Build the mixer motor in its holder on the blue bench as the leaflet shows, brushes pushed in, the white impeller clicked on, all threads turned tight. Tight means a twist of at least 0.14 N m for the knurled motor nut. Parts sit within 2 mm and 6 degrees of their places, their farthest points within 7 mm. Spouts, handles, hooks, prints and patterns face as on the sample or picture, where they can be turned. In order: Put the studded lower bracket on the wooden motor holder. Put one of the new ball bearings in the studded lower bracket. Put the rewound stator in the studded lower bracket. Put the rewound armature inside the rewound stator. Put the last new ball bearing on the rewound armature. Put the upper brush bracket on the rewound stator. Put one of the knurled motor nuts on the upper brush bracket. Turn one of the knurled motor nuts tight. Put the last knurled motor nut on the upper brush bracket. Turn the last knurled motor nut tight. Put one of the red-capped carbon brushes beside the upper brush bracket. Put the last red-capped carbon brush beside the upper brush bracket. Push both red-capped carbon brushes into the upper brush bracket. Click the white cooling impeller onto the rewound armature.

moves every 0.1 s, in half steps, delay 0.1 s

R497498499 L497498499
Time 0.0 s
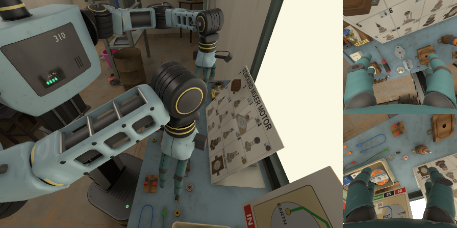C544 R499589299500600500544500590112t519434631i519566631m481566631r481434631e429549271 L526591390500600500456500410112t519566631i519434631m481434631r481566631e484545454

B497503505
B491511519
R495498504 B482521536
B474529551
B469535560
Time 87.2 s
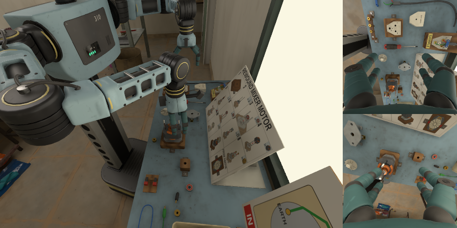C544 R496607346499600501516501401071t519458627i519545630m481545630r481455630e436543299 L510590433500600500600500491090t519553631i519447631m481447631r481553631e487541506

R509584387499486498500t500511489i500486486m500486486r500514486
R509584387499486498500t500504496i500490489m500489489r500510489
R509584387499486498500t500502497i500496495m500496495r500504495
R508584390499486498500i500498497m500498497r500502497
R508584396499486498500t500502499i500498499m500498499r500502499
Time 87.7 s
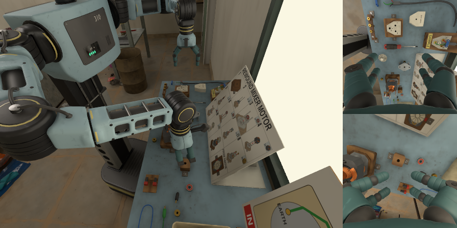C544 R499623323499600501525501403037t519474611i519527611m481526611r481473611e430549296 L510590433500600500600500491090t519553631i519447631m481447631r481553631e487541506

R506584411496488497500t500506497i500490496m500490496r500510496
R504582429496490497500t500502499i500497499m500497499r500503499
R501574455t500499500i500501499m500501499r500499499
R500564476i500504501r500496501
R500542491
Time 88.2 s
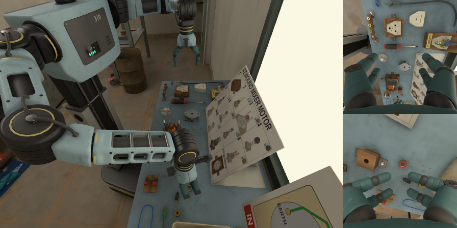C544 R500641306500600500533500406030t519476609i519523609m481523609r481477609e430556299 L510590433500600500600500491090t519553631i519447631m481447631r481553631e487541506

hold
hold
R498502501
hold
hold
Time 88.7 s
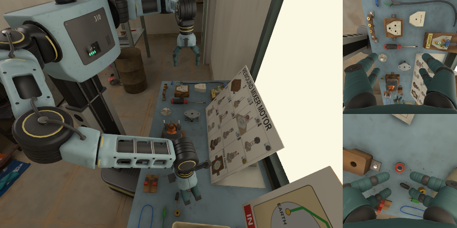C544 R500646305500600500533500406033t519475610i519525610m481525609r481475610e431558300 L510590433500600500600500491090t519553631i519447631m481447631r481553631e487541506

hold
hold
hold
R499498503
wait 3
R496516500
R495534498
R495546498
R496548500
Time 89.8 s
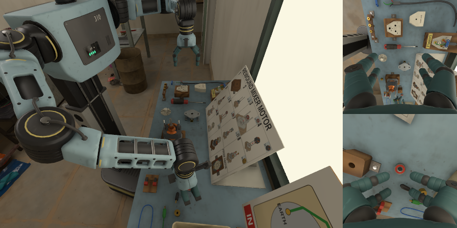C544 R500648305500600500533500406033t519475610i519525610m481525609r481475610e431559300 L510590433500600500600500491090t519553631i519447631m481447631r481553631e487541506

R496534502500500500500
hold
R497506499
hold
hold
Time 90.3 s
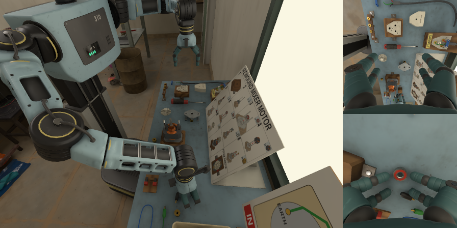C544 R500654305500600500533500406033t519475610i519525610m481525609r481475610e433562303 L510590433500600500600500491090t519553631i519447631m481447631r481553631e487541506

hold
Rt500505499i500496499m500495499r500504499
Rm500495499
Rm500495500
Rt500505500i500495500m500495500r500505500
Rt500505500i500495500m500495500r500505500
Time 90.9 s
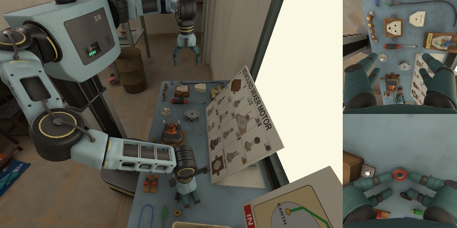C544 R500654305500600500533500406025t519480609i519521609m481520609r481479609e433562303 L510590433500600500600500491090t519553631i519447631m481447631r481553631e487541506

Ri500495500m500495500r500505500
Rt500499500i500500499m500495500r500505500
Ri500501499m500495500r500505500
R498500501m500495500r500505500
Rm500495500r500505500
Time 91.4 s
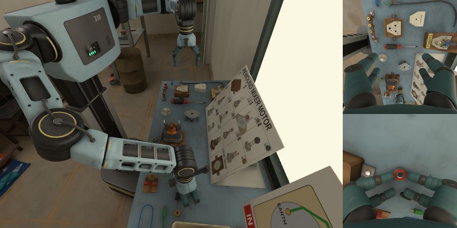C544 R500654305500600500533500406022t519481609i519520609m481514609r481486609e433562303 L510590433500600500600500491090t519553631i519447631m481447631r481553631e487541506

Rm500495500r500505500
Rm500495500r500505500
Rm500495500r500505500
Rm500495500r500505500
Rt500502499i500497499m500499499r500502499
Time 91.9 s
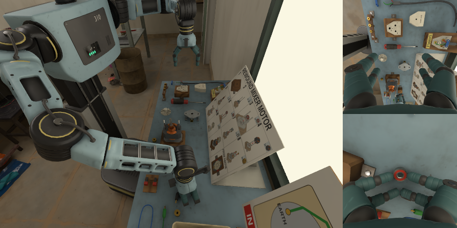C544 R500654305500600500533500406023t519481609i519520609m481507609r481492609e433562303 L510590433500600500600500491090t519553631i519447631m481447631r481553631e487541506

Rt500505497i500492496m500495495r500505495
Rt500506497i500491496m500494494r500506494
Rt500503499i500496498m500497497r500503497
R498498501i500499500
R498486501t500501500i500498499m500497498r500503498
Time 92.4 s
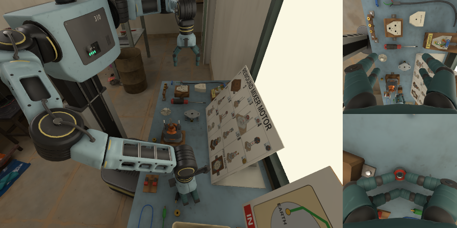C544 R500654305500600500533500406015t519485607i519516607m481506607r481494608e433562303 L510590433500600500600500491090t519553631i519447631m481447631r481553631e487541506

R498472501t500502500i500497499m500496498r500504498
R497458499i500496498m500495497r500505497
R497454499t500503499m500494497r500506497
R496466502t500504498i500495498m500493496r500507496
Ri500494497r500507495
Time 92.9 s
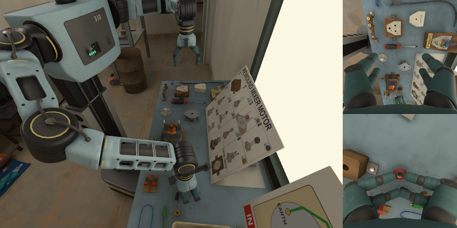C544 R500649305500600500533500406014t519485608i519515607m481506608r481494608e431560301 L510590433500600500600500491090t519553631i519447631m481447631r481553631e487541506

R498492501t500505497i500493496m500492495r500508494
Ri500492495m500492494r500509494
Rt500506497i500491495m500491494
Rt500506496i500491494m500491493r500510493
R498494501i500490494m500490493r500510492
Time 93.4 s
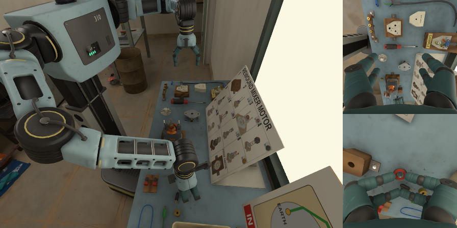C544 R500647305500600500533500406014t519485608i519516608m481505608r481494609e431559300 L510590433500600500600500491090t519553631i519447631m481447631r481553631e487541506

R496476502
R496452506500498500500
R491422522500494500500e489456477
R483400543500486500500e484446472
R473396573501478502500e481450474
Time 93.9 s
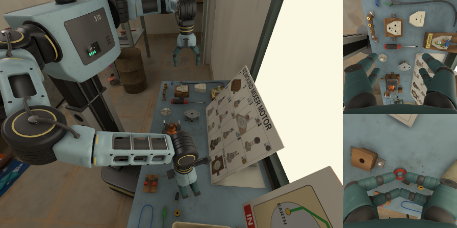C544 R500637308501600500536500407014t519485608i519516608m481505608r481494609e429553296 L510590433500600500600500491090t519553631i519447631m481447631r481553631e487541506

R464404597501470502500
R457416615501464502500
R455426625501460502500
R454434632501460502500
R454436632501460502500
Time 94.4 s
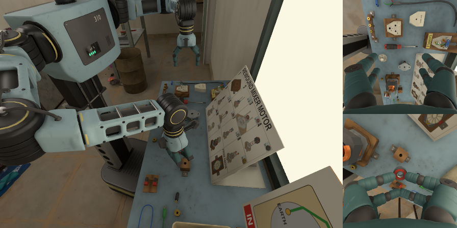C544 R493621327501600500554499416014t519485608i519516608m481505608r481494609e426547293 L510590433500600500600500491090t519553631i519447631m481447631r481553631e487541506

R453440631501460502500
R455448625501460502500
R462468602501468502500
R472488575501476502500
R482500546
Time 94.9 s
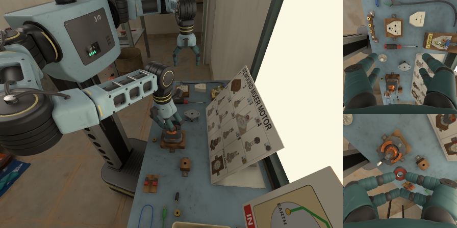C544 R485612350500600499573500432014t519485608i519516608m481505608r481494609e432544296 L510590433500600500600500491090t519553631i519447631m481447631r481553631e487541506

hold
hold
R496500502502498499500
hold
hold
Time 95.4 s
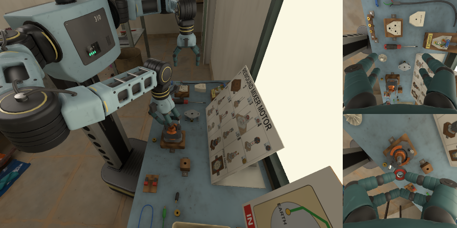C544 R484612355500600500577500436014t519485608i519516608m481505608r481494609e434545298 L510590433500600500600500491090t519553631i519447631m481447631r481553631e487541506

R504504509
R510508517
R511512519
R509512514
R503514507
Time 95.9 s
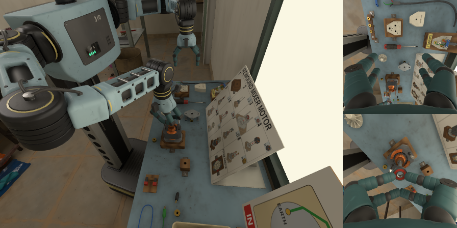C544 R486614357500600500577500436014t519485608i519516608m481505608r481494609e436546300 L510590433500600500600500491090t519553631i519447631m481447631r481553631e487541506

R500514504
R498510501
hold
hold
hold
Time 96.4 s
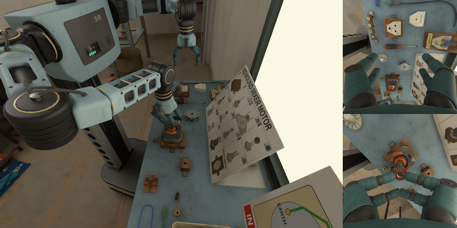C544 R486616358500600500577500436014t519485608i519516608m481505608r481494609e436547301 L510590433500600500600500491090t519553631i519447631m481447631r481553631e487541506

hold
hold
R497500499
R496500497
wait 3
R498510501t500508494i500487490m500487489r500513489
R498522501497500499500t500514489i500479481m500481480r500520480
R501530502t500517484i500476474m500477473r500523472
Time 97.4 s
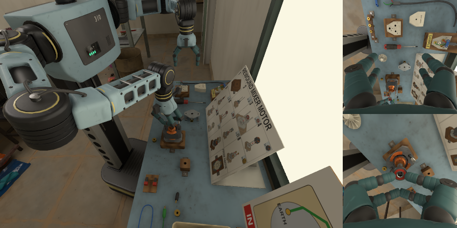C544 R486616357500600500577500436014t519485608i519516608m481505608r481495608e436547300 L510590433500600500600500491090t519553631i519447631m481447631r481553631e487541506

R501532502
R501524502
Ri500475473
hold
hold
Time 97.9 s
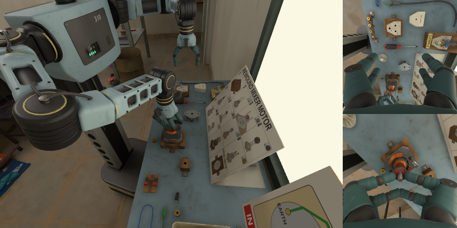C544 R486621358500600499577499436014t519486608i519516608m481504608r481495608e437549302 L510590433500600500600500491090t519553631i519447631m481447631r481553631e487541506

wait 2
R497504499
R497510499
R497516499
R497520499
R497522499
R499524498t500516487
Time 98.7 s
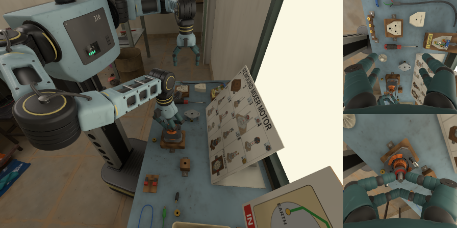C544 R486622358501600500577499436014t519486606i519516608m481504608r481495608e437550302 L510590434500600500600500491090t519553631i519447631m481447631r481553631e487541506

hold
R496522497
R496522497
R496522497
R496522497
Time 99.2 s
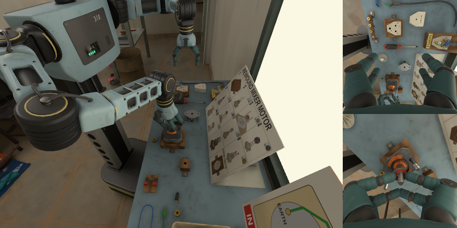C544 R487624358501600500577499436014t519486606i519516608m481504608r481495608e437550302 L510590434500600500600500491090t519553631i519447631m481447631r481553631e487541506

R496522497
R496522497
R496522497
hold
hold
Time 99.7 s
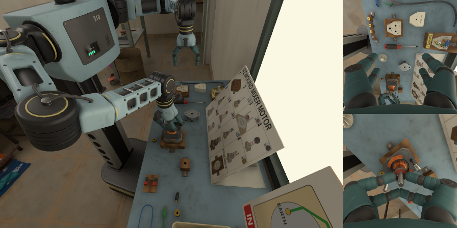C544 R487624358502600500577499436014t519486606i519516608m481504608r481495608e437551302 L510590434500600500600500491090t519553631i519447631m481447631r481553631e487541506

hold
R496524497
R496526497
Rt500517486i500475474
hold
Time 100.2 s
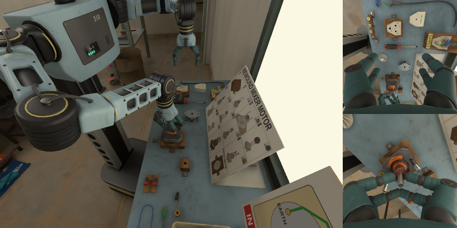C544 R487625358502600500577499436014t519485606i519516607m481504608r481495608e437551302 L510590434500600500600500491090t519553631i519447631m481447631r481553631e487541505

R496526497i500476476
hold
R496526497
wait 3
R499504498499500503500
R496506497497500504500
hold
hold
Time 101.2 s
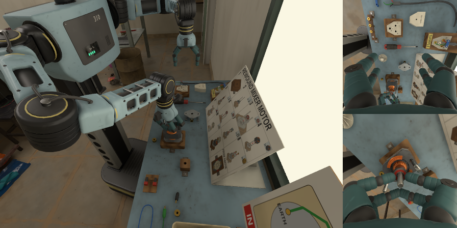C544 R487625358502600501577499436014t519485606i519516607m481504608r481495608e437551302 L510590433500600500600500491090t519553631i519447631m481447631r481553631e487541505

R495508498497500504500
hold
hold
hold
R499500498500500500500
hold
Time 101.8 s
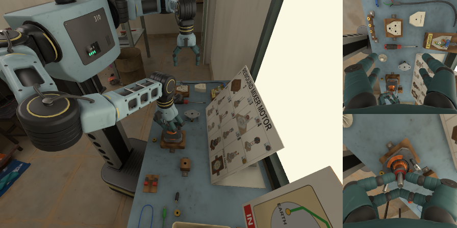C544 R487625358501600500577499436014t519485606i519516607m481504608r481495608e437551302 L510590433500600500600500491090t519553631i519447631m481447631r481553631e487541506

hold
hold
hold
R497498499500500500500
Rt500516487i500475474m500479473
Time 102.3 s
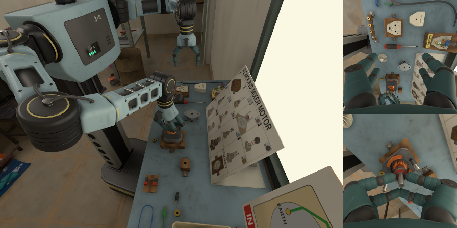C544 R487625358501600500577499436014t519486606i519517608m481504608r481495608e437551302 L510590433500600500600500491090t519553631i519447631m481447631r481553631e487541506

Rm500480473r500521472
Ri500474472
Rt500513490i500477479m500484480r500517479
Rt500505496i500490493m500495493r500505493
Rt500499500i500501500m500505501r500495501
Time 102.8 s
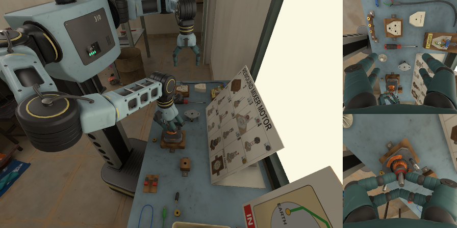C544 R487624358501600500577499436014t519486606i519517609m481504607r481495608e437551302 L510590433500600500600500491090t519553631i519447631m481447631r481553631e487541506

Rt500497500i500503500m500508501r500492501
Rt500495500i500506500m500509501r500491501
Rt500489503i500510502m500520501r500480501
Rt500492502i500507501m500517501r500483501
R498500501i500503500m500513501r500488501
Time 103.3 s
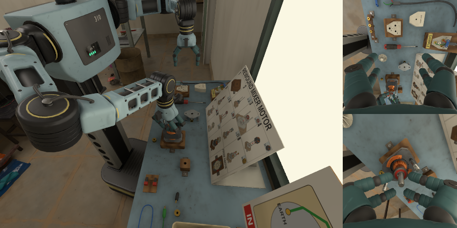C544 R487624358501600500577499436028t519479608i519523609m481518608r481481609e437551302 L510590433500600500600500491090t519553631i519447631m481447631r481553631e487541506

Rt500498501m500505501
Rr500499500
hold
R496492500498500501500m500501500
R495484498
R495464498
R496448500r500499500
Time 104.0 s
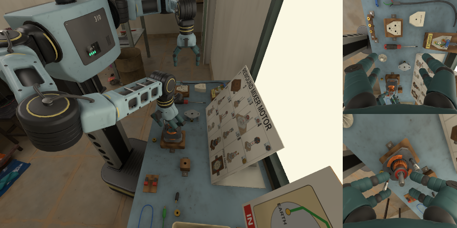C544 R487624358501600500577499436033t519475609i519525609m481525609r481475609e437550302 L510590433500600500600500491090t519553631i519447631m481447631r481553631e487541506

R497442499m500499500r500501500
R497448499
R497466499
hold
hold
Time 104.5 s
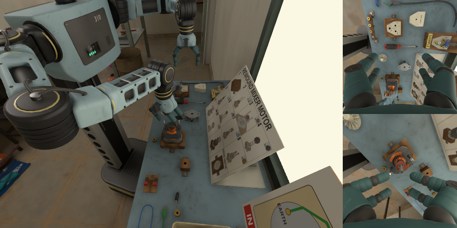C544 R486614358501600499577499436033t519475609i519525609m481524609r481476609e437546301 L510590433500600500600500491090t519553631i519447631m481447631r481553631e487541506

hold
Rm500501500
hold
R496498497 L497500499500502500500t500495500i500504500m500505500r500496500
R490490485 L499510489500514500500t500489500i500511500m500511500r500489500
R483480464 L501526475500530500500t500496501i500504501m500505501r500495501
R469466435501500502500 L503546454500552500500t500483500i500526499m500526499r500474499
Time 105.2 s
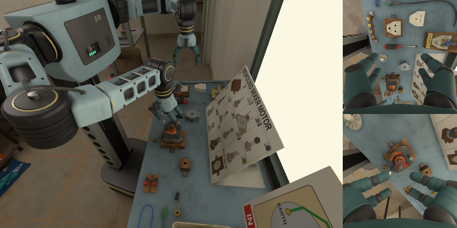C544 R486613357501600499577499436033t519475609i519525609m481525609r481476609e436546300 L510591433500600500599500489082t519548631i519450631m481451631r481549631e487541505

R458456407 L503564437499572498500t500497500i500503500m500504500r500496500
R449446389 L504576425499588498500i500502499r500499499
R444442378 L504582420499596498500t500503499i500495499m500494499r500506499
R443438374 L506586420499598498500t500502499i500497499m500496499r500504499
R441438375 L506588420497598499500t500501500r500502500
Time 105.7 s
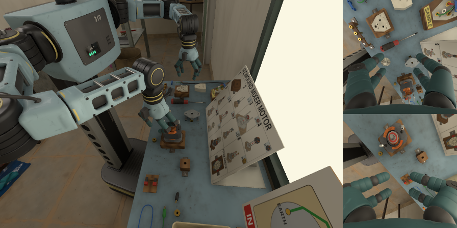C544 R479605340500600500577500436033t519475609i519525609m481525609r481476609e421541290 L512603422500600501583501445066t519541631i519459632m481460631r481540631e493546495

R442438377 L506588420497600499500m500499500
R443440381 L506588420497600499500
R452448399 L506586420499598498500
R461460419 L507584421499596498500
R476474449 L506572433497584499500
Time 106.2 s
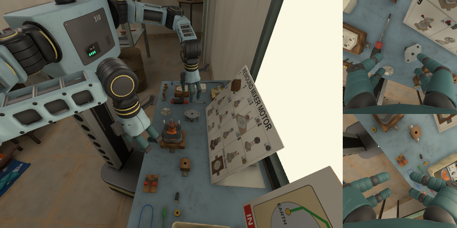C544 R468593316500600500577500436033t519475609i519525609m481525609r481476609e398537284 L514620405499600500530501405068t519542631i519458631m481458631r481542631e497554479

R487486473 L506558446497568499500
L504536467497544499500
L501520484
hold
R497498504500500500500
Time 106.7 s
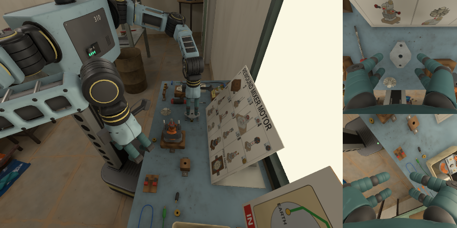C544 R465590309500600500577500436033t519475609i519525609m481525609r481476609e393536284 L515631395499600500488500401068t519542631i519458631m481458631r481542631e498558468

hold
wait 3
R500498504 L499498503
L500498504
R501498506
R500498504
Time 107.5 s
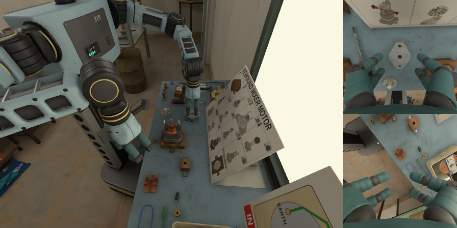C544 R465590309500600500577500436033t519475609i519525609m481525609r481476609e393536284 L515631395499600500487500401068t519542631i519458631m481458631r481542631e498558468

hold
hold
L498512501499500498500
L498526501
L498538501
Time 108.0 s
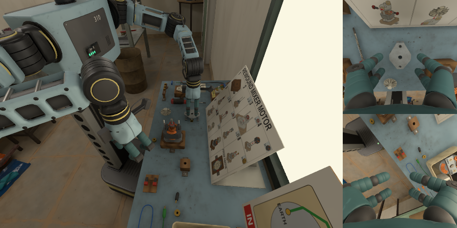C544 R466590310500600500577500436033t519475609i519525609m481525609r481476609e394536284 L515632395500600500487500401068t519542631i519458631m481458631r481542631e498558468

L498544501
L498544501
L498540501
L498526501
hold
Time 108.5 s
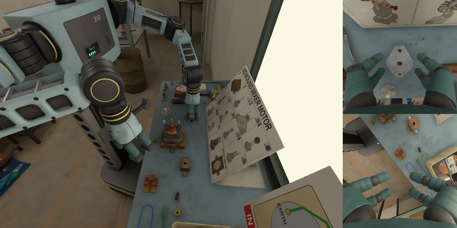C544 R466590310500600500577500436033t519475609i519525609m481525609r481476609e394536284 L515640395500600500487500401068t519542631i519458631m481458631r481542631e496562466

hold
hold
hold
Lt500494500i500506500m500506500r500494500
Lt500488500i500512500m500512500r500488500
Lt500488500i500512500m500512500
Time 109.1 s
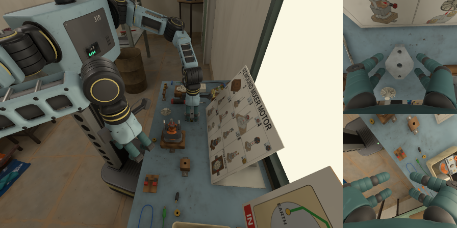C544 R466590310500600500577500436033t519475609i519525609m481525609r481476609e394536284 L515642395500600500487500401063t519540631i519460631m481460631r481540631e496562465

Lt500488500i500512500m500512500r500488500
Lt500496499i500506499m500506499r500494499
Lt500487497i500520495m500521495r500479495
Lt500476492i500537485m500538485r500463485
Lt500470488i500545477m500546477r500455477
hold
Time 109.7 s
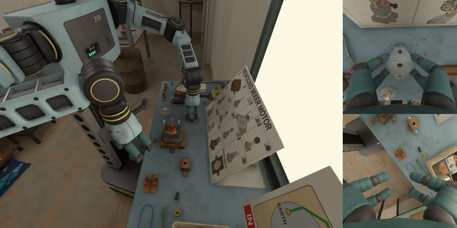C544 R466590310500600500577500436033t519475609i519525609m481525609r481476609e394536284 L515642395500600500487500401040t519528630i519472631m481471631r481529631e496562465

hold
L499482503r500457478
L499464503t498473489e509478505
L499450503
L497448504
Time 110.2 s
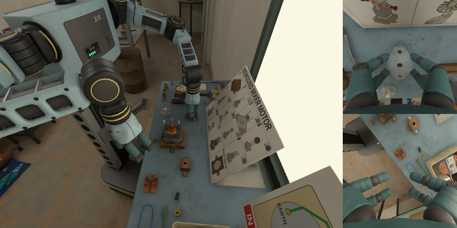C544 R466590310500600500577500436033t519475609i519525609m481525609r481476609e394536284 L515639395500600500487500401039t520527630i519472631m481471631r481529631e497561466

L499460503
L498476501
hold
hold
hold
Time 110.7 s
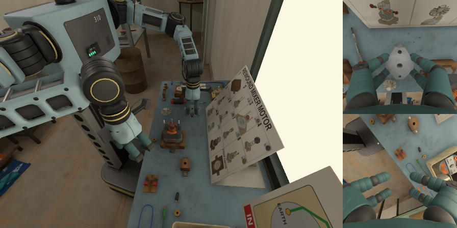C544 R466590310500600500577500436033t519475609i519525609m481525609r481476609e394537284 L515633395500600500487500401040t519527630i519472631m481471631r481529631e498558467

L498474501
L495448498
L483414484
L468394464
L447392439502498499500
L430400418
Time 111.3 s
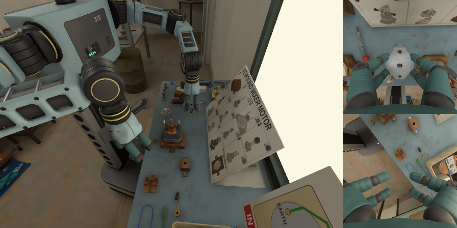C544 R466590310500600500577500436033t519475609i519525609m481525609r481476609e394537284 L512620391500600499487499401040t519527630i519472631m481471631r481529631e500552465

L419412404
L413422395501496502500
L413430395
L415438401
L428460419500498500500
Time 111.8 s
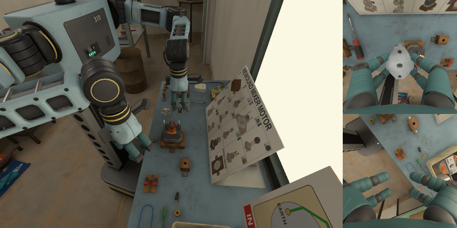C544 R466590310500600500577500436033t519475609i519525609m481525609r481476609e394537284 L498605374500600501489501401040t519527630i519472631m481471631r481529631e499548450

L445482440
L466498465
hold
hold
hold
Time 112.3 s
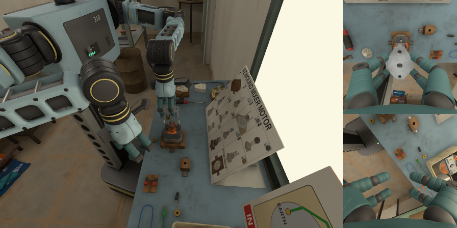C544 R466590310500600500577500436033t519475609i519525609m481525609r481476609e394537284 L488601361500600501490501401040t519527630i519472631m481471631r481529631e495546437

hold
hold
L505510502498500501500
L512520501
L514524502
